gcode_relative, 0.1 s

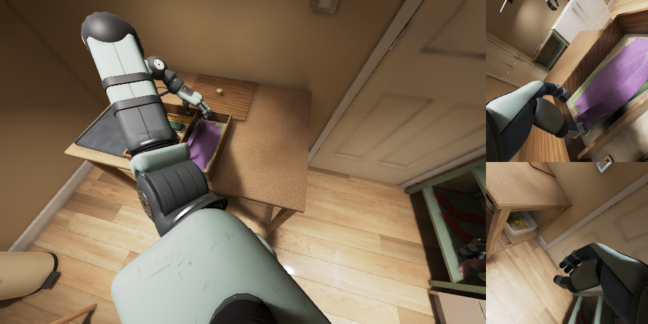R 439 -270 176, 0 0 -100, 72 70 1, 15, tips 13 26 104, 18 53 105, 3 54 105, -11 53 102. L 293 545 91, 5 -6 -100, -56 83 -8, 58, tips 13 -5 105, 20 -76 105, 5 -75 105, -8 -34 55. Base. Head 48 60. Camera 97 51 567, 33 38 -86, 75 -67 0

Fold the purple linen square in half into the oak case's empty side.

T1 G91 G1 X0.0 Y0.0 Z0.0 A0.0 B0.0 C0.0 S15.4
T2 G91 G1 X-0.7 Y0.5 Z-3.1 A-0.8 B-0.6 C0.1 S41.3
T2 M100 (thumb) 0.0 1.0 -0.1
T2 M100 (index) 0.0 2.6 -0.2
T2 M100 (middle) 0.0 4.2 0.1
